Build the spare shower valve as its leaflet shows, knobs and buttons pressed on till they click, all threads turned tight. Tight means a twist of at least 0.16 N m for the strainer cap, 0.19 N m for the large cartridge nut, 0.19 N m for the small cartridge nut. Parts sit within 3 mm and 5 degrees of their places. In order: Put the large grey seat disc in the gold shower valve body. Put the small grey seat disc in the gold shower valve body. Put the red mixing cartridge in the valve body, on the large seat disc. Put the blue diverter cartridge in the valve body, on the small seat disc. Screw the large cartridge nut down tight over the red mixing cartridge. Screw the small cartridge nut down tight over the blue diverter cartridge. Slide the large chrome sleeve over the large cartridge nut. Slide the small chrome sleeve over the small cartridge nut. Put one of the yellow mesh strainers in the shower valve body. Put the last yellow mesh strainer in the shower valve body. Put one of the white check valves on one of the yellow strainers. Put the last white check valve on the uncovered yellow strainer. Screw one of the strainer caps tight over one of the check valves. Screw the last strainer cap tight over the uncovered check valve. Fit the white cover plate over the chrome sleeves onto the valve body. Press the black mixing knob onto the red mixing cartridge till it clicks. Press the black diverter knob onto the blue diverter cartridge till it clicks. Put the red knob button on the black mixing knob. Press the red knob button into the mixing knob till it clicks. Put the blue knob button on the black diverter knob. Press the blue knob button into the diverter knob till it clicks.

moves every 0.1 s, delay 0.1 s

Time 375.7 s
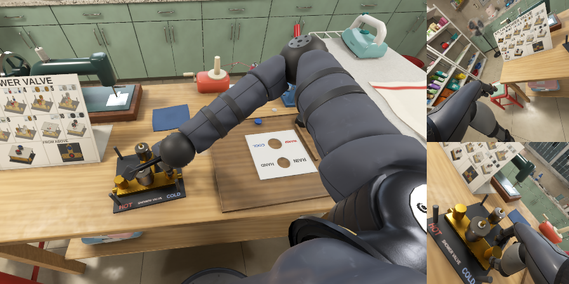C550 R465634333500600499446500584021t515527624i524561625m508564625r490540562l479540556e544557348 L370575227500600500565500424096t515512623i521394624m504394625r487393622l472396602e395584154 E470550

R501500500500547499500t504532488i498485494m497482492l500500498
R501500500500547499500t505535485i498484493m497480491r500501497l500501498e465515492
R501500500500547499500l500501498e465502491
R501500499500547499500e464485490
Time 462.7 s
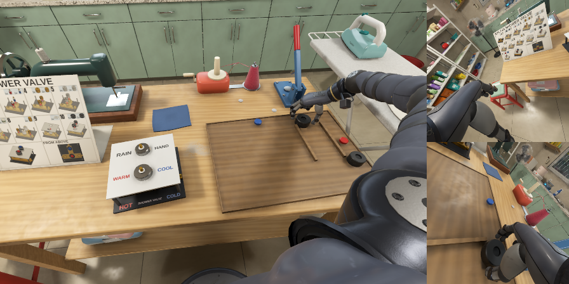C550 R594645401500600500411500546066t515507624i523587625m506587625r490540566l478539559e606564323 L370576227500600500565500424096t515512623i521394624m504394625r487393622l472396602e395584153 E470550

Rt500505500i500495500m500495500
Rt501500500i500495500m500495500
Rt500499500i500495500m500495500
Ri500495500m500495500
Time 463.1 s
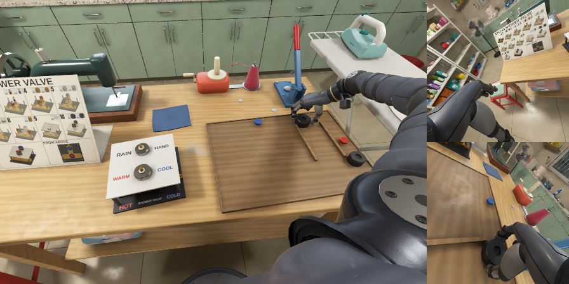C550 R594646401500600500411500546055t515510624i523580625m506580626r490540566l478539559e606565323 L370576227500600500565500424096t515512623i521394624m504394625r487393622l472396602e395584153 E470550

Ri500501500m500495500
Rt500508500i500497500m500497499
Rt501525497i499489498m500491497r500500497l501500498
Rt503539491i499482496m500484494
Rt504542488i498480495m500481493r500500497l501501497
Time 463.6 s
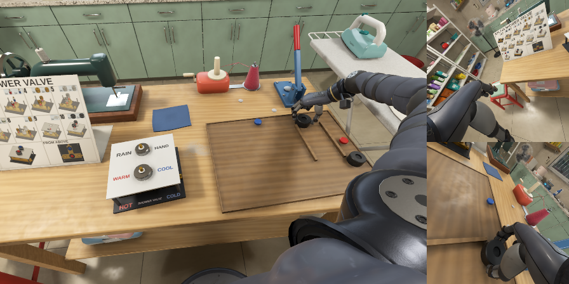C550 R594646401500600500411501546051t515512624i524578625m506577625r491541565l479539558e606565323 L370576227500600500565500424096t515512623i521394624m504394625r487393622l472396602e395584153 E470550

Rt504543487i498478495m499479493r499500497
R500498500l501500498
R499489500r500500497l500500498
R499480499l500500498
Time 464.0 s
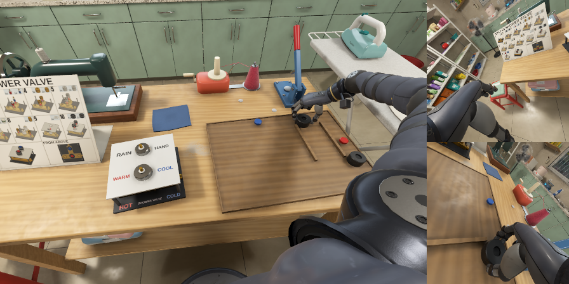C550 R594645401501600500411501546049t515513624i524577625m505577625r490540561l479540556e606565322 L370576227500600500565500424096t515512623i521394624m504394625r487393622l472396602e395584153 E470550

R499484499r500501497l500500498
R497492498
R482490491r500501497l500501498
R465484483
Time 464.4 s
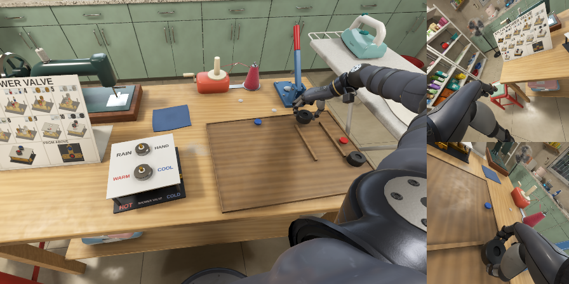C550 R592639400501600500411501546049t515513624i524577625m505577625r490541558l479540553e609562320 L370576227500600500565500424096t515512623i521394624m504394625r487393622l472396602e395584153 E470550

R456484478
R453488476r499501499l500501499
R452492476500500501500
R452493477
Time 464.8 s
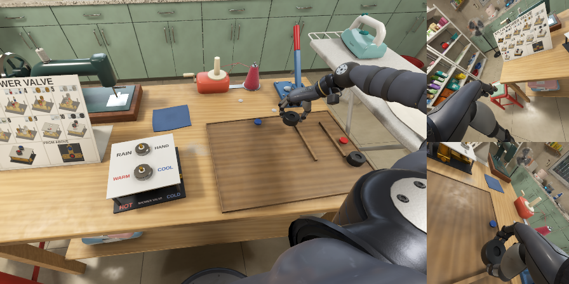C550 R573633391501600500411501546049t515513624i524577625m505577625r490542556l478541551e615559312 L370576227500600500565500424096t515512623i521394624m504394625r487393622l472396602e395584154 E470550

R453493477
R453492476
R452492476
R452492476
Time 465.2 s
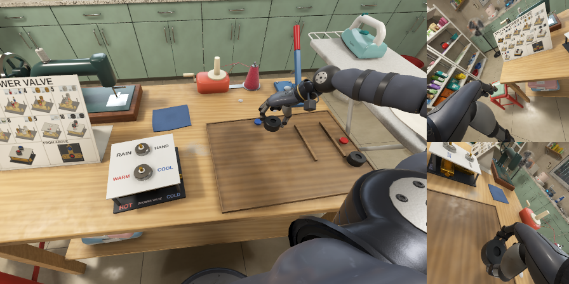C550 R552630381500600500411500546049t515513624i524577625m505577625r490542556l478542551e617558309 L370576227500600500565500424096t515512623i521394624m504394625r487393622l472396602e395584153 E470550

R452493476
R452492477
R452492477
R453493476e487501519
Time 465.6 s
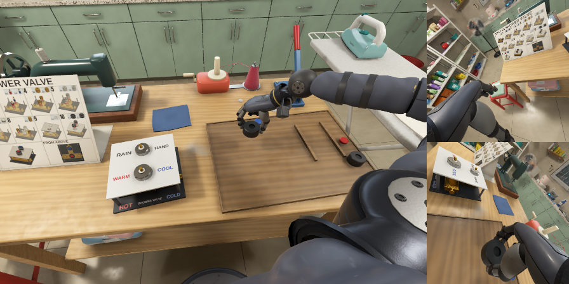C550 R531627370500600500411500546049t515513624i524577625m505577625r490542556l478542551e615559313 L370576227500600500565500424096t515512623i521394624m504394625r487393622l472396602e395584153 E470550

R453492476e483500522
R453492477e479500524
R453493477
R452492477
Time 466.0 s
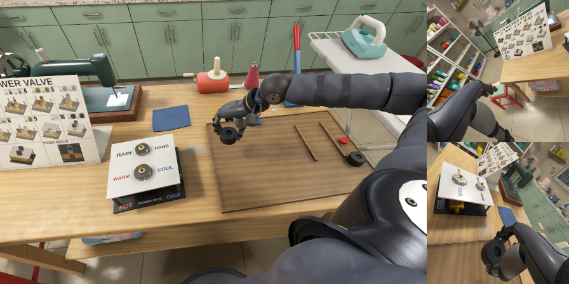C550 R510624360500600500411500546049t515513624i524577625m505577625r490542556l478542551e607559322 L370576227500600500565500424096t515512623i521394624m504394625r487393622l472396602e395584153 E470550

R452492476
R453492476
R453493476e459500527
R452492477e454498526
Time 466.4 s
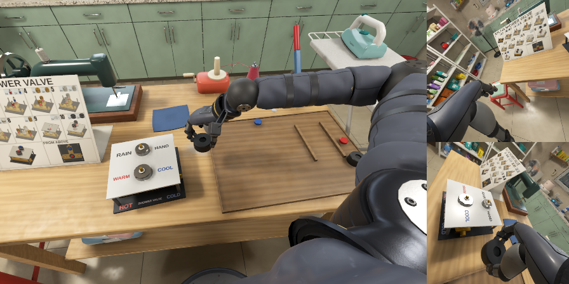C550 R490620350500600500411500546049t515513624i524577625m505577625r490542556l478542551e594561334 L370576227500600500565500424096t515512623i521394624m504394625r487393622l472396602e395584153 E470550

R452492477
R453492476
R453492476i497477495m501479494r500501500
R454493477e447498513
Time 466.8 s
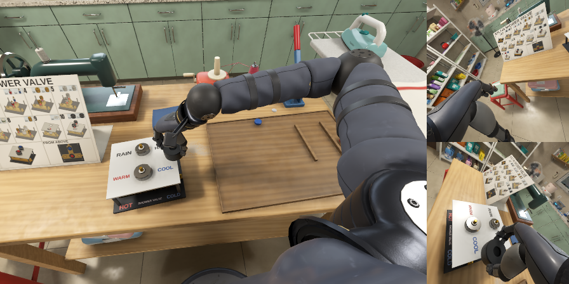C550 R471617341500600500411500546049t515513624i524577625m505577625r490542556l478542551e573561344 L370576227500600500565500424096t515512623i521394624m504394625r487393622l472396602e395584153 E470550

R458497479
R463500482
R473501486
R483502491
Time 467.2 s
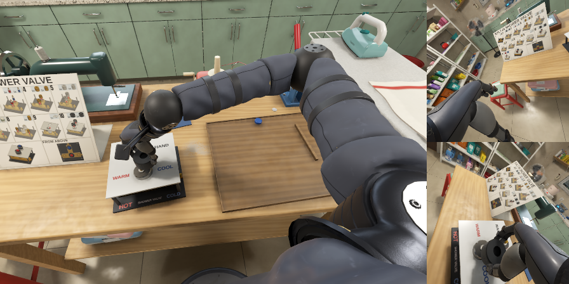C550 R451615331500600500411500546049t515513624i524578625m506577625r490543556l478542551e551560348 L370575227500600500565500424096t515512623i521394624m504394625r487393622l472396602e395584154 E470550

R492501496
hold
hold
hold
hold
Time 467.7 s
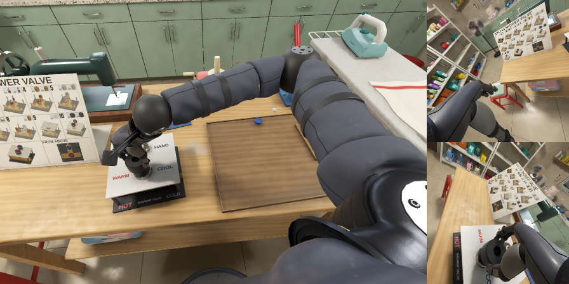C550 R448616329500600500411500546049t515513624i524578625m506577625r490543556l478542551e545561348 L370575227500600500565500424096t515512623i521394624m504394625r487393622l472396602e395584154 E470550

R501504500
R501509500
R501512500
R500511500
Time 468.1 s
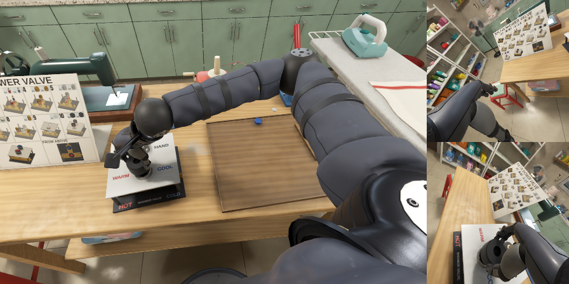C550 R448618329500600500411500546049t515513624i524578625m506577625r490543556l478542551e546562348 L370575227500600500565500424096t515512623i521394624m504394625r487393622l472396602e395584154 E470550

R500508500
R500505500
hold
R500501500
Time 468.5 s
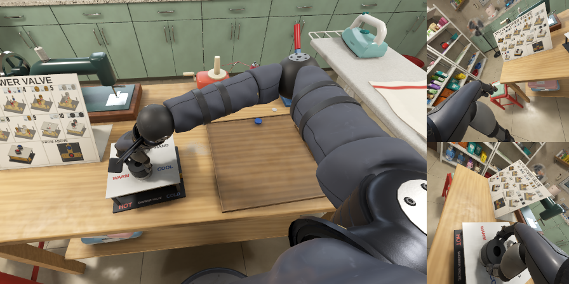C550 R448621329500600500411500546049t515513624i524578625m506577625r490543556l478542551e546565348 L370575227500600500565500424096t515512623i521394624m504394625r487393622l472396602e395584154 E470550

hold
hold
hold
R500503500
R500505500
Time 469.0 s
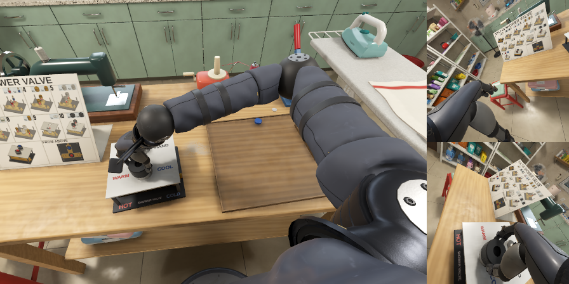C550 R448622329500600500411500546049t515513624i524578625m506577625r490543556l478542551e546565348 L370575227500600500565500424096t515512623i521394624m504394625r487393622l472396602e395584154 E470550

R501508500
R501510500
R501512500
R501513500
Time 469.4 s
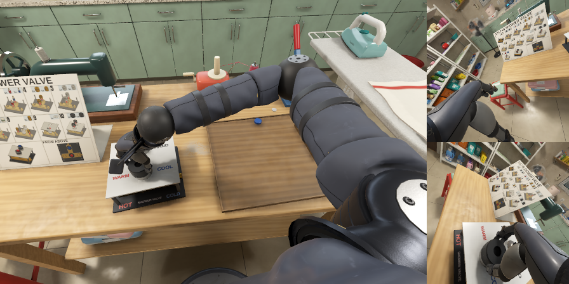C550 R448622330499600500411499546049t515513624i524577625m506577625r490543556l478542551e545566348 L370575227500600500565500424096t515512623i521394624m504394625r487393622l472396602e394584154 E470550

R501513500
R502513500
R502514500
hold
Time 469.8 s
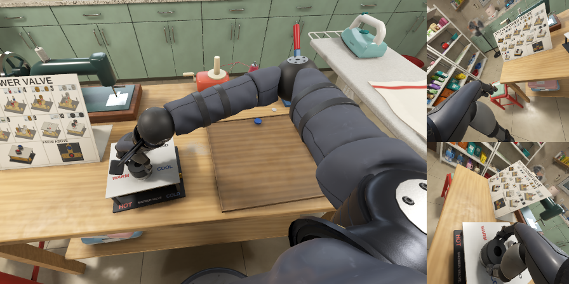C550 R447623330498600501411498546049t515512624i524577625m506577625r490543556l478542551e545566348 L370575227500600500565500424096t515512623i521394624m504394625r487393622l472396602e394584154 E470550

R502514500
hold
hold
R500504501499500499500t502523497i499489499m500489498
R502506500499500498500t500501500i500500501m500499500
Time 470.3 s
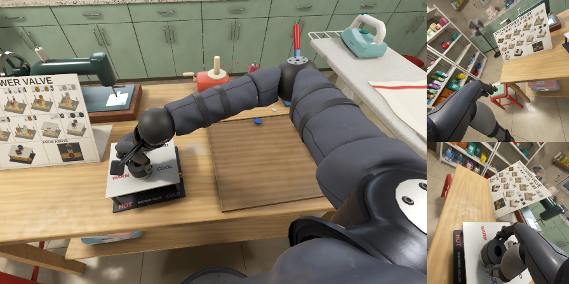C550 R447623330498600501411498546049t515512624i524577625m506576625r490543556l478542551e545566348 L370575227500600500565500424096t515512623i521394624m504394625r487393622l472396602e394584154 E470550

Rt500499500i500501500m500501500
Rt500498500i500503500m500503500
Rt500497500i500504500m500504500
Rt500494500i500507500m500508500r500499502l500499501
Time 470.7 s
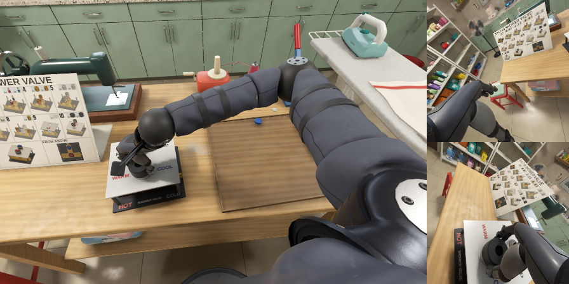C550 R448624329500600500411500546054t515510624i525578626m506578625r490543556l478542551e546567347 L370575227500600500565500424096t515512623i521394624m504394625r487393622l472396602e395584154 E470550

R500496500t500497500i499505500m500506500r500500504l500499504
R500493500t501500500m500503500r500499504l500499503
Rt500502500l501499505
R500498500t500502500r500497504
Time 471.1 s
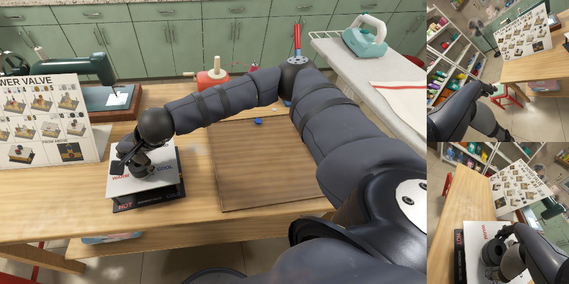C550 R448623329500600500411500546064t515506624i524585626m506585625r490542559l478540554e546566348 L370575227500600500565500424096t515512623i521394624m504394625r487393622l472396602e394584154 E470550

Rt500502500r500498504l501499504
Rr500499504
R500498500
R500489500t500506500i500498500m500497500
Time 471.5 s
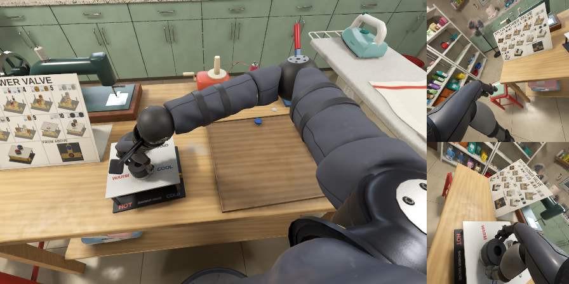C550 R448622329500600500411500546062t515508624i524585626m506585625r490540564l479539559e546566348 L370575227500600500565500424096t515512623i521394624m504394625r487393622l472396602e394584154 E470550

R500480500500499500500t500501500i500499499m500499500r500500501
R501482500500495500500t500507500i500497500m500497500r500501500
R505490501500490500500t500499500i500501500m500501500r500500501
R523492504500487500500t500498500i500501500
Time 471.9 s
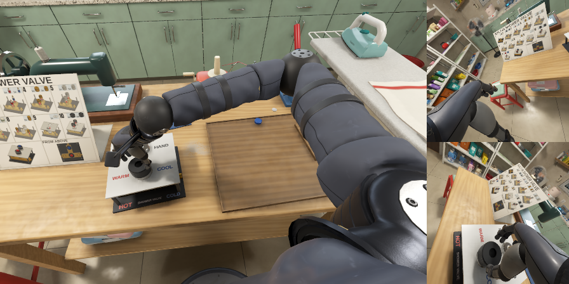C550 R448616329500600500410500543057t515512624i524583625m506583625r490540566l479539559e546562348 L370575227500600500565500424096t515512623i521394624m504394625r487393622l472396602e395584154 E470550

R543492506500486500500e551488496
R554496506500486500500
R556502507499487500500
R555506507499487499500
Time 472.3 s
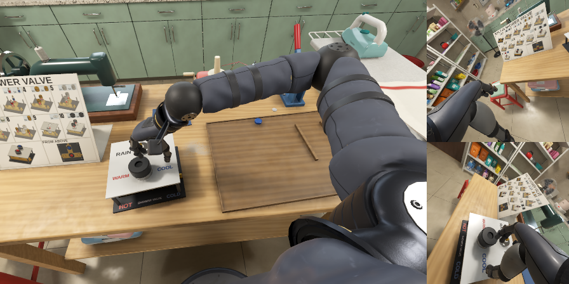C550 R464614331500600501403500524059t515510624i524584625m506584625r490540566l479539559e565559346 L370575227500600500565500424096t515512623i521394624m504394625r487393622l472396602e395584154 E470550

R554507507500486499500
R554508507500486500500
R555508507499487500500
R555508507499489499500
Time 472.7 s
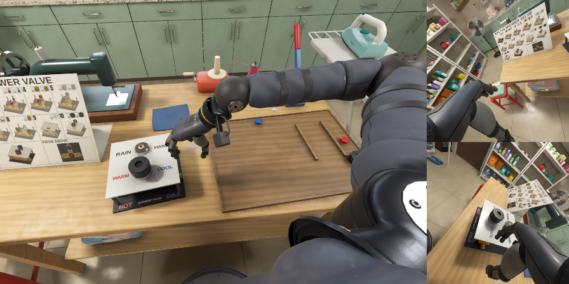C550 R488616334500600501400500504059t515510624i524584625m506584625r490540566l479539559e591559335 L370575227500600500565499424096t515512623i521394624m504394625r487393622l472396602e395584154 E470550

R554508507500490499500
R554509507500492499500
R554508507500495500500
R555508507500497500500
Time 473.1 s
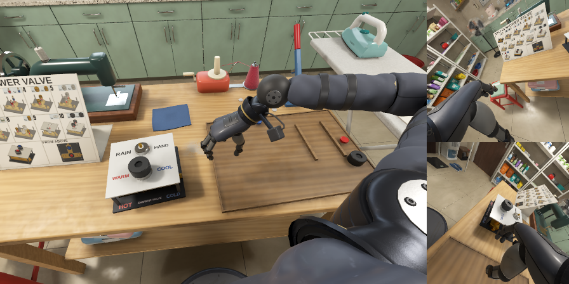C550 R511620337500600500401500490059t515510624i524584625m506584625r490540566l479539559e610559319 L370575227500600500565500424096t515512623i521394624m504394625r487393622l472396602e395584154 E470550

R555508507
R554508507
R554508508e517498466
R554508508e514500469
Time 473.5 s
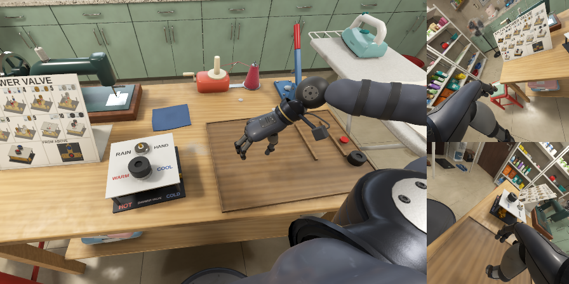C550 R535623340499600500401500487059t515510624i524584625m506584625r490540566l479539559e621556302 L370575227500600500565500424096t515512623i521394624m504394625r487393622l472396602e394584154 E470550

R554508507e511500472
R554508507e508499476
R554508507e506500480
R554508507e504500484
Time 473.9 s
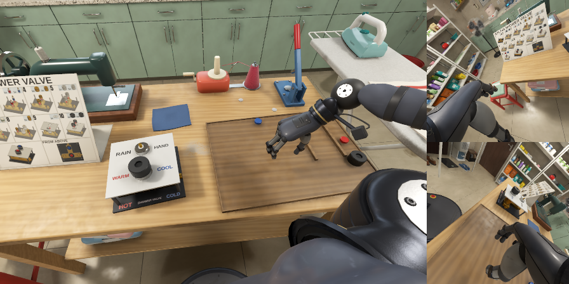C550 R559626344499600500401499487059t515510624i524584625m506584625r490540566l479539559e626556289 L370575227500600500565500424096t515512623i521394624m504394625r487393622l472396602e394584154 E470550

R554508507e503500488
R554509507e502501492
R554508508e502502496
R554508508
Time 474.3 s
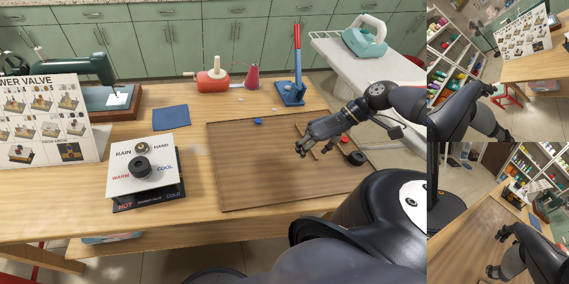C550 R580629346499600500401500487059t515510624i524584625m506584625r490540566l479539559e628556283 L370575227500600500565500424096t515512623i521394624m504394625r487393622l472396602e394584154 E470550

R554508507
R554508507
R553508507
R548507506
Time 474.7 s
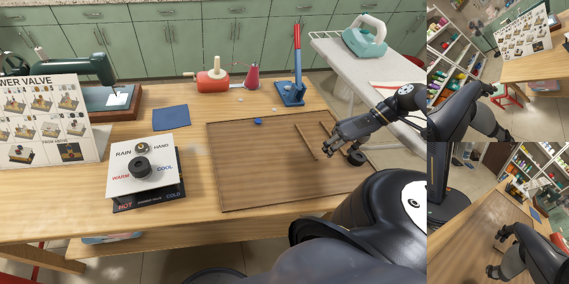C550 R606633350499600500401499487059t515510624i524584625m506584625r490540566l479539559e627557284 L370575227500600500565500424096t515512623i521394624m504394625r487393622l472396602e394584154 E470550

R541506506
R530504505
R520503503
R511502501
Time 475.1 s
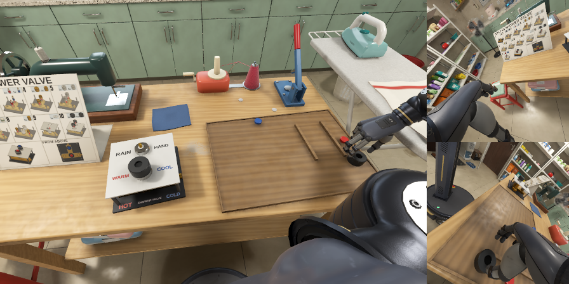C550 R624636352499600500401499487059t515510624i524584625m506584625r490540566l479539559e625558291 L370575227500600500565500424096t515512623i521394624m504394625r487393622l472396602e394584154 E470550

hold
R500500500
hold
hold
